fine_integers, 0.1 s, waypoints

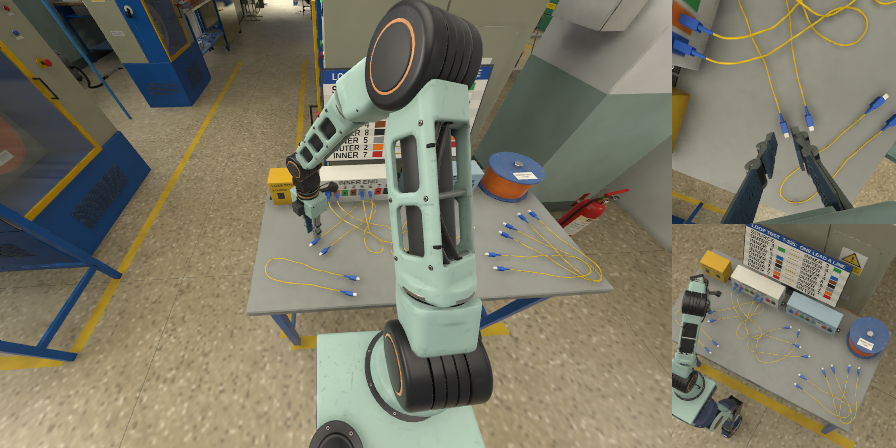R 452 185 78, 0 0 -100, -76 -66 0, 27. Base. Camera -6 131 701, 61 -3 -79, -5 -100 0
45212,18534,7760,-28553,13026,19,2689,0,0,0

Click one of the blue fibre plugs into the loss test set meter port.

45354,18166,4316,-28376,13351,-24,2688,42,60,4
